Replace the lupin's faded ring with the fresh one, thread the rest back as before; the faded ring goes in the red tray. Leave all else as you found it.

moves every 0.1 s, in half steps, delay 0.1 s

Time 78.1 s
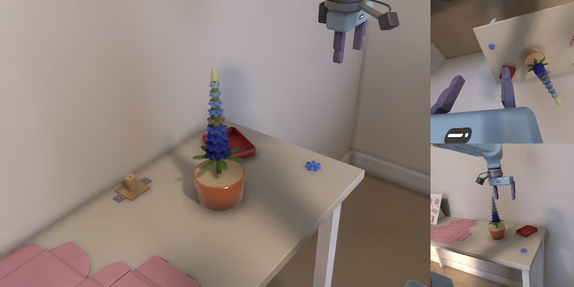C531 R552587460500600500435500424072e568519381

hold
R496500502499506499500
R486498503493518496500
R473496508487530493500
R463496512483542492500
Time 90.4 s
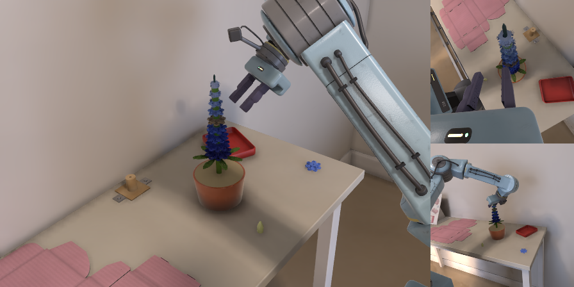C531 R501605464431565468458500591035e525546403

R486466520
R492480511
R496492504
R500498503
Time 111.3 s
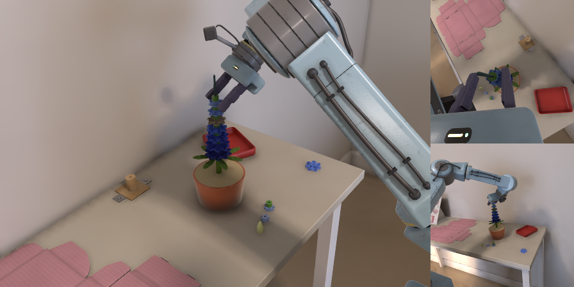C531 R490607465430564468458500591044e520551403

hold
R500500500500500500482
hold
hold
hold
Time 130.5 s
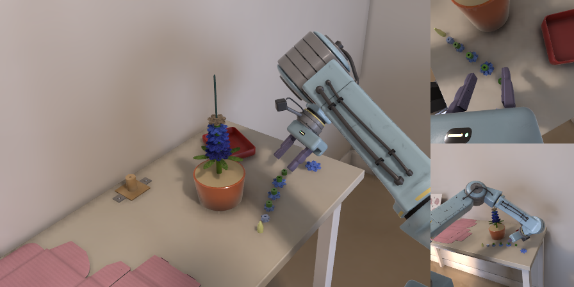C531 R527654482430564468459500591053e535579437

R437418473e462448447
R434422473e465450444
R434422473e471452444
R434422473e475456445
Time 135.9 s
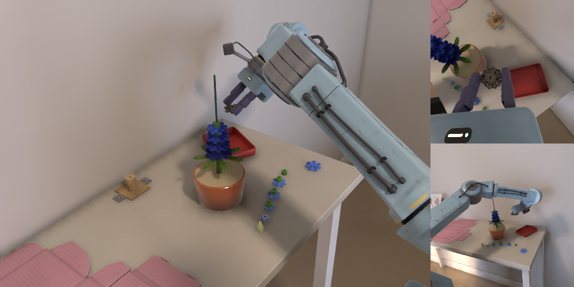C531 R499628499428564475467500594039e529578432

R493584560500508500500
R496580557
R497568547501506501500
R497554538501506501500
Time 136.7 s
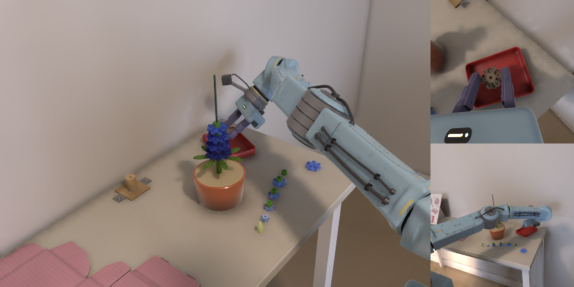C531 R498656518426564480474500597039e542610447

hold
hold
R500514503
R500528503
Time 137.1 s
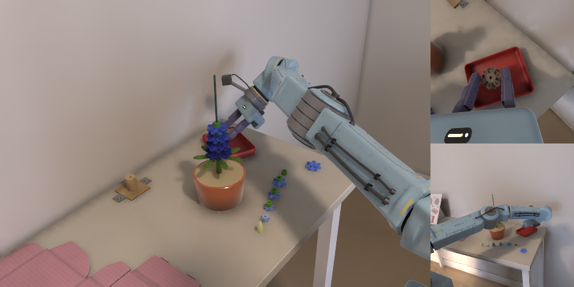C531 R497656518426564481475500597039e542610448

R500536503
R499534501
R500528500
R500518500
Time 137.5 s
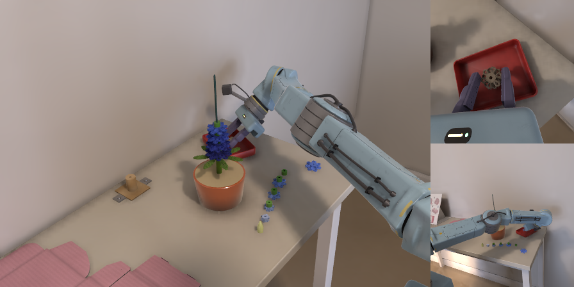C531 R497664518426564480475500597039e544615449

R500508500
hold
hold
R500500500500500500510
R500500500500500500508
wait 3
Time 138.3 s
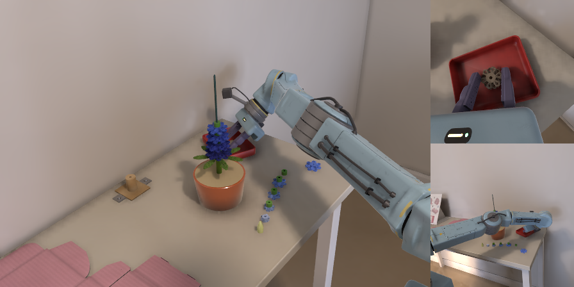C531 R497665519426564481475500597039e545617449

hold
hold
hold
R500480503501500499506
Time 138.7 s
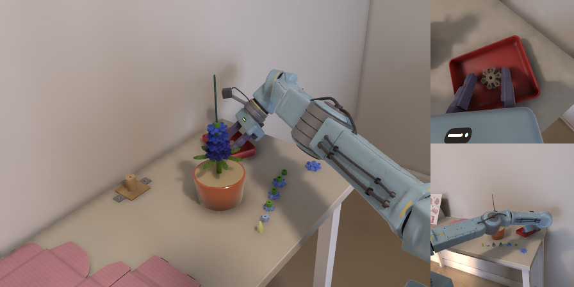C531 R497665518426564481475500597047e545617449

R502458504
R514446497500498500500
R532452487
R556474473500494500500e468448481
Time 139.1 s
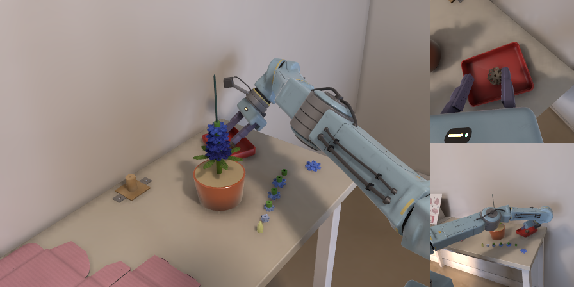C531 R499658519426565480474500597053e544611448

R576500462500492500500e477456486
R590512459500490500500e491462492
R591512454500490500500
R592516456500490500500
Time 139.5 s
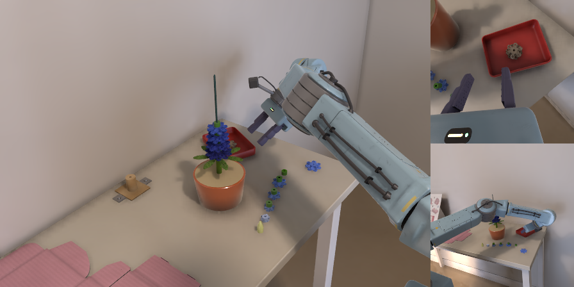C531 R517655510427564476469499595053e539600445

R592516456500490500500
R592516456499490499500
R587514459499490499500
R576512464499492499500
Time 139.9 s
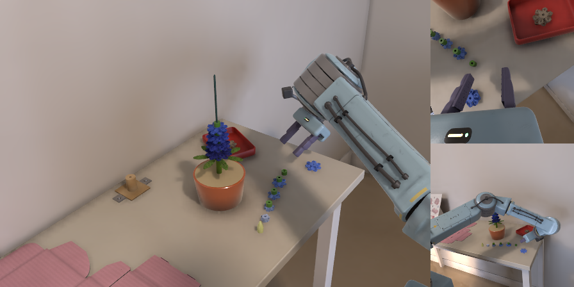C531 R537659500429564471462500593053e544592445

R560510472500494500500e526488505
R542508479500496500500
R527504487
R511502494499498499500
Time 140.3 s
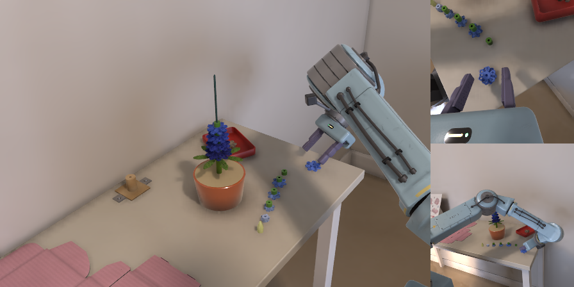C531 R548660495430564469459500591053e550588447

R504502498
hold
hold
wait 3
R493510490
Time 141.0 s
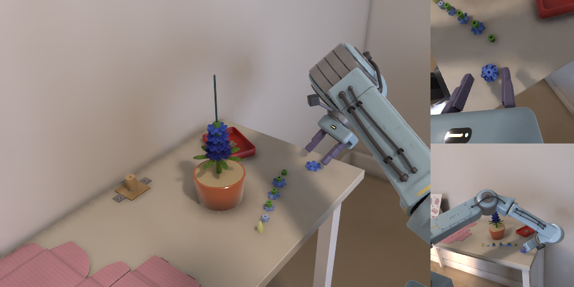C531 R549661494430564468458500591053e551588447

R488522480
R491526483
R497522492
R500512497
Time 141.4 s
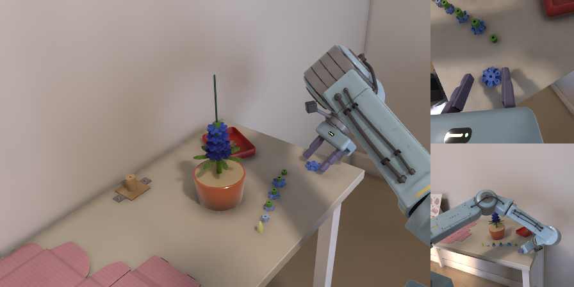C531 R548664491430564468458500591053e549589446

hold
hold
hold
R500500500500500500482
hold
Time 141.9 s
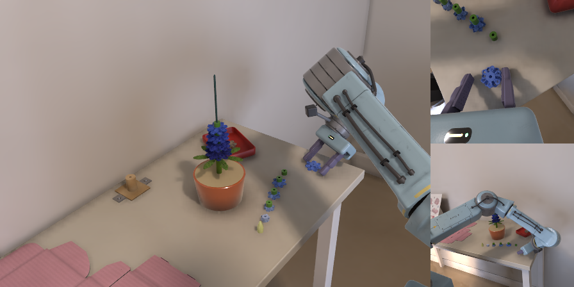C531 R548666491430564468458500591053e548590446

hold
hold
R500500500500500500493
hold
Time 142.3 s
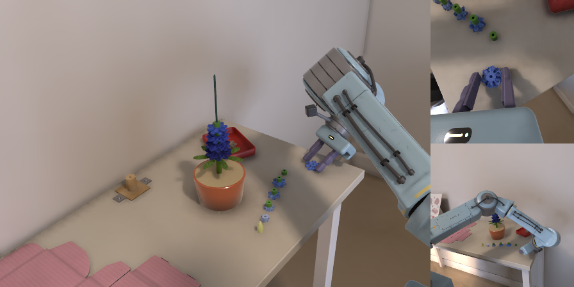C531 R548666491430564468458500591039e548590446

hold
hold
R500476500
R497450497
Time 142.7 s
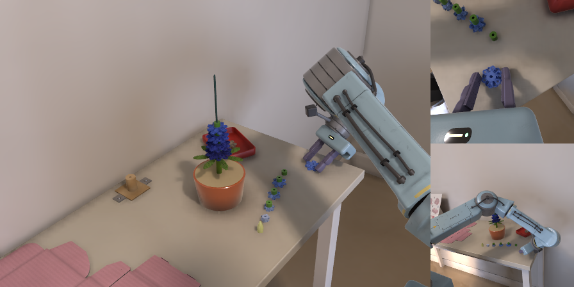C531 R548665491430564468458500591038e548590446

R483428492
R467416485e474438467
R451410478e462436458
R441414474
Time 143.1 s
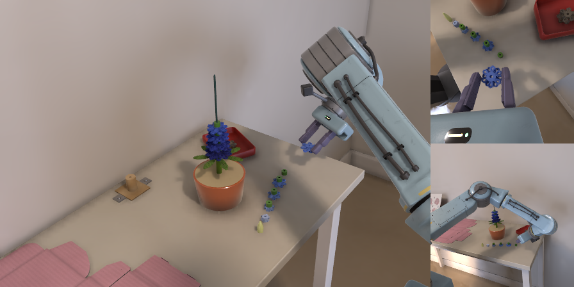C531 R543649489431564468459500591038e546579442

R439418474
R439418474
R439418472
R440418473
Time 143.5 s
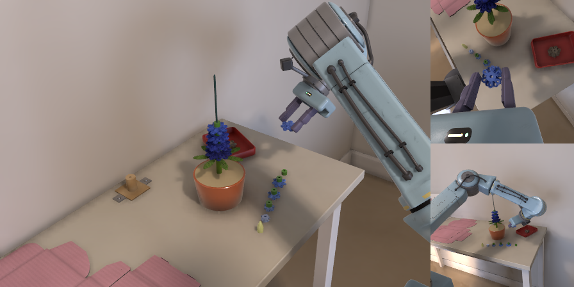C531 R529630483431565468458500591038e538565431

R440418473e472458448
R439418474e472462448
R437418473e478464448
R441418474
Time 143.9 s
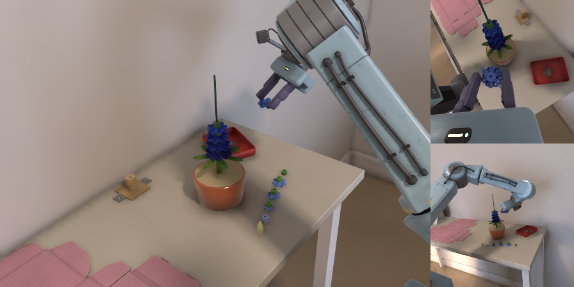C531 R515612477431565468458500591038e532555419

R441420474
R441422474
R450434480
R460448484
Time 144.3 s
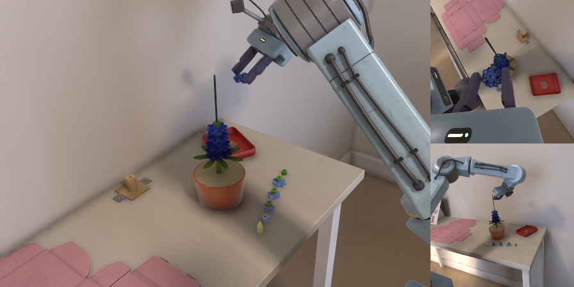C531 R502595471431565468458500591038e529548409

R474464489
R484478493
R494492497
R499498499
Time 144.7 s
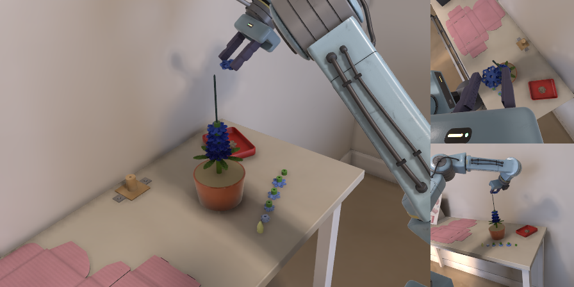C531 R497588469431565468458500591038e528546404

hold
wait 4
R486500495
R473500488
R467502485
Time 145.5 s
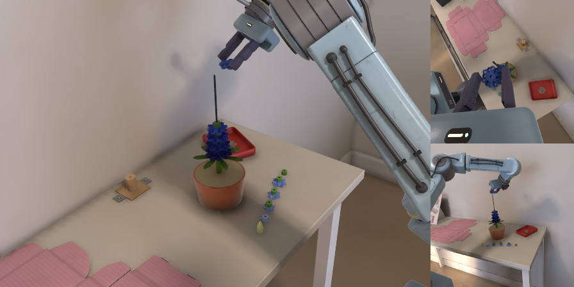C531 R496588469430564468458500591038e527546404

R471502489e476508488
R480504492e480508492
R489508495
R496510499
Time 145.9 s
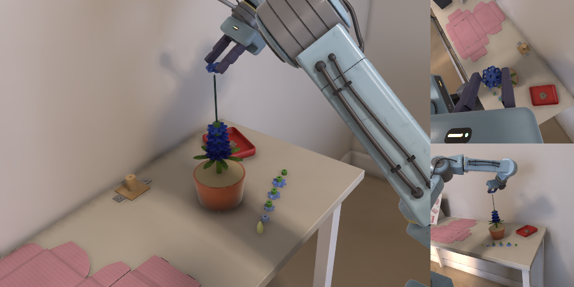C531 R490588466431565468458500591038e523547401

R497512500
R500514500
R501516499
R500528500
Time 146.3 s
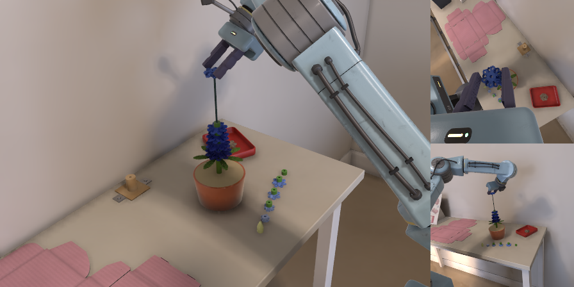C531 R489590466431564468458500591038e522548401

R499542501
R499554501
R500560500
R499564499
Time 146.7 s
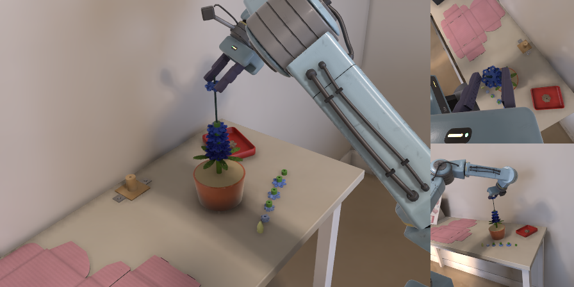C531 R490599466431564468458500591038e520551402

R497564500e478532509
R499556501e479530510
R500546500e486522509
R500530500e492514506
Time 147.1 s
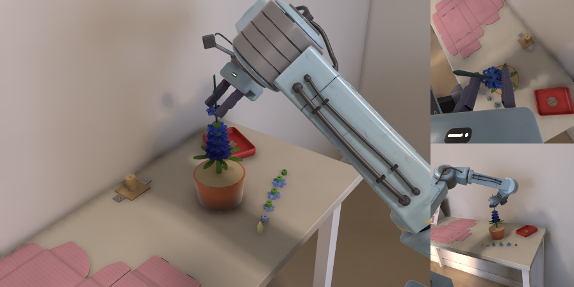C531 R489613466431564468458500591037e515557404

R499516501500500500506e494510503
hold
R501502501
hold
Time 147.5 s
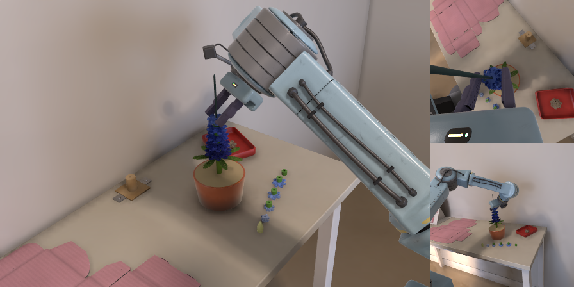C531 R489617466431564468458500591037e514559405

hold
R499502501
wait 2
R499502501501500501510
R499502501501500501509
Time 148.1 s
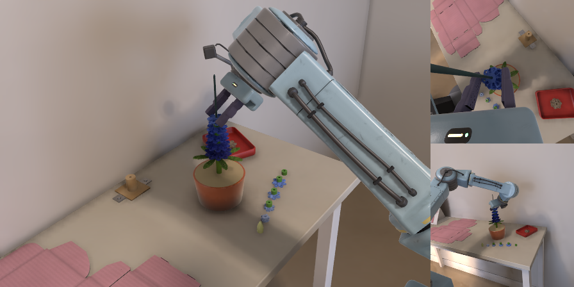C531 R490617466431564468458501591037e514559405

hold
hold
hold
hold
R520498511500500500497
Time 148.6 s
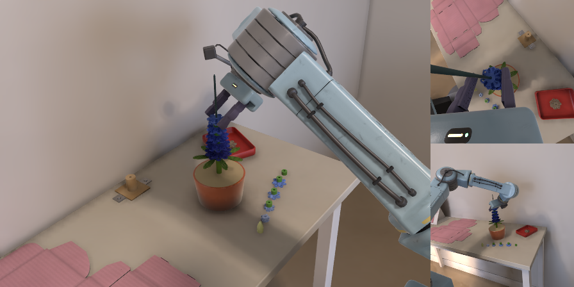C531 R489617466430564468458500591046e514559405

R540500522
R560510533
R566528535
R569550535
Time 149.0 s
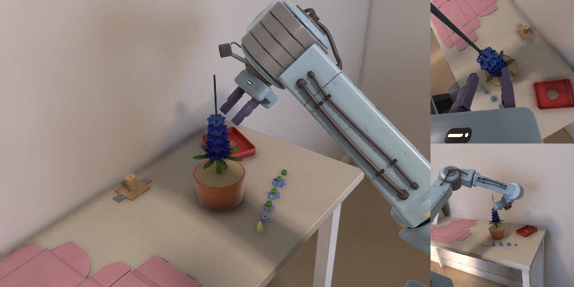C531 R499619471430564468458500591043e519558410

R563570530
R560580527e517548552
R560580527
R557578527
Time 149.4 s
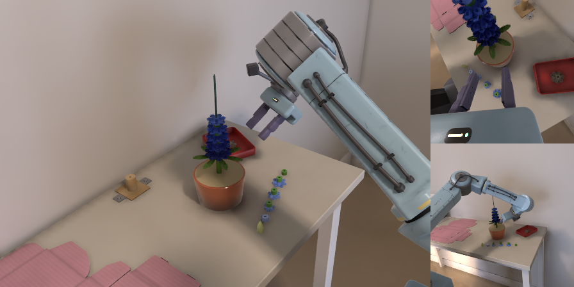C531 R513634478430564468458500591043e525565422

R560578527501500499500
R557578527
R554574524
R546562522
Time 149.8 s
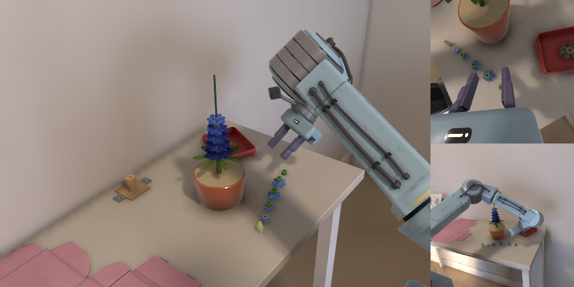C531 R526651484430564468458500591043e531577433

R537548516
R526532511
R516522507e504522510
R506510503
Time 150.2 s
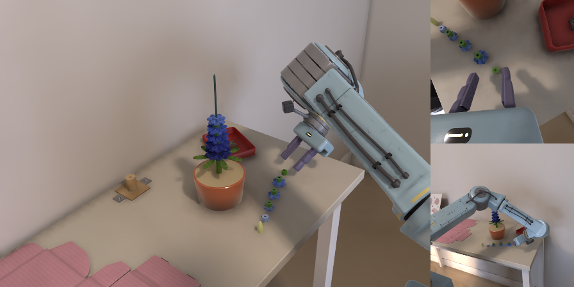C531 R533661487430564468458500591043e537585440

R501502501
hold
hold
R488508486
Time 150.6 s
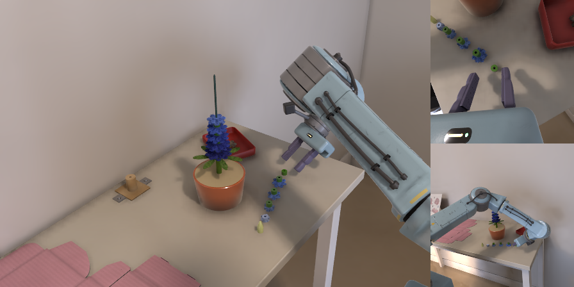C531 R534661487430564468458500591043e537586441

R478518476
R483522481
R496520490
R501512496
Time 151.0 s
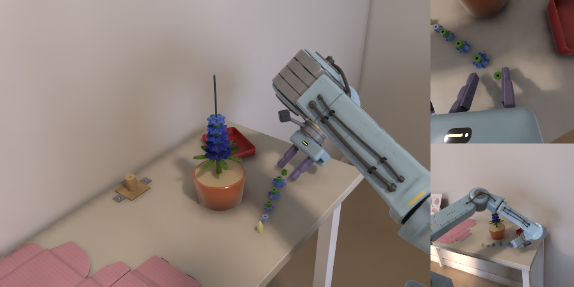C531 R531665483430564468458500591043e534587439

R499504499
hold
hold
R500500500500500500467
hold
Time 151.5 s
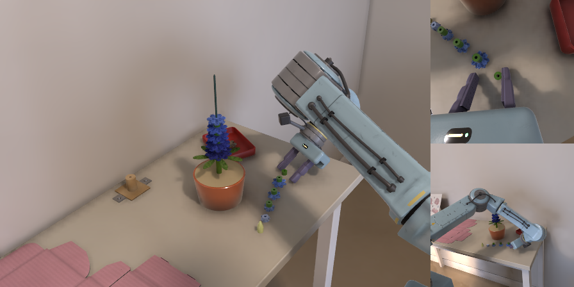C531 R531666483430564468458500591043e533588439

hold
hold
hold
R500500500500500500497
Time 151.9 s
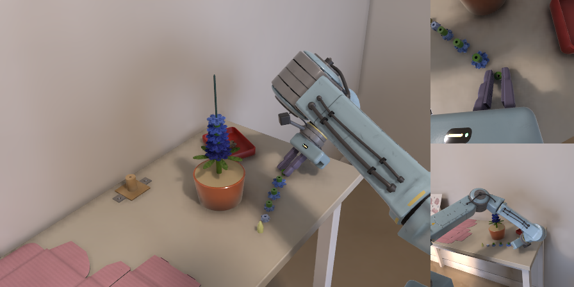C531 R531666483430564468458500591015e533588439

hold
R500500500500500500497
R500500500500500500497
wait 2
R500476500
R499450499
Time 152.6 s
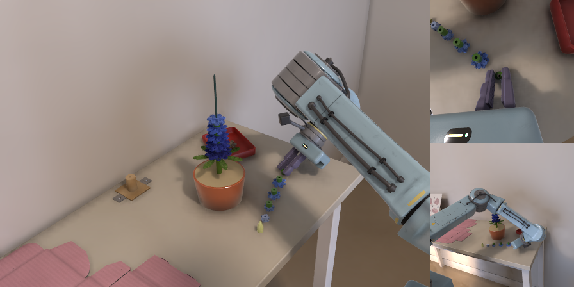C531 R531666483430564468458500591012e533588439

R489424492
R474406486e485436464
R463400481
R457404478
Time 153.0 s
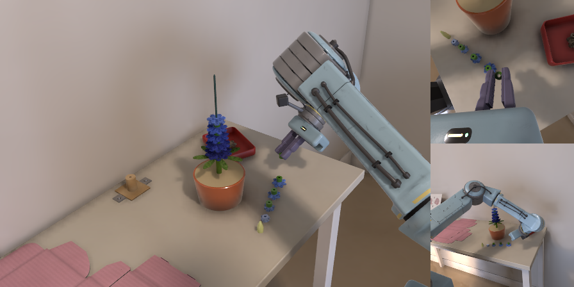C531 R528650482430564468458500591012e532576434

R454406475
R454404475
R456404477e486446448
R456406477
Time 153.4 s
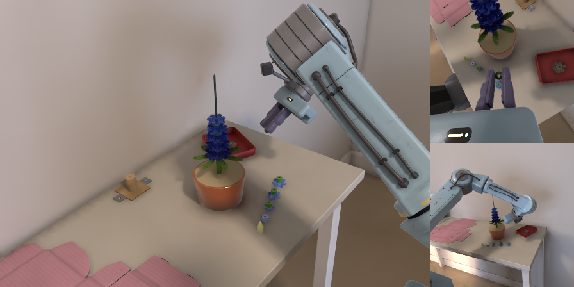C531 R519632477430564468458500591012e529562422

R454406475
R456404477
R456406477
R456412477e496468458
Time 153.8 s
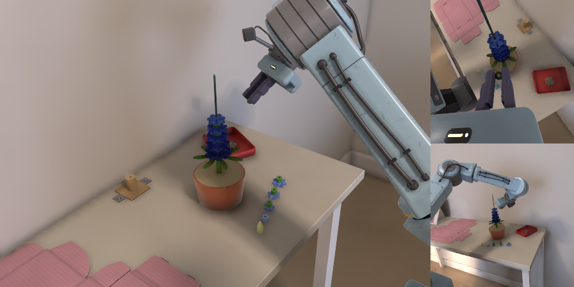C531 R508608472430564468458500591012e527551411

R461422480e495476465
R470438485
R481458490
R489474495
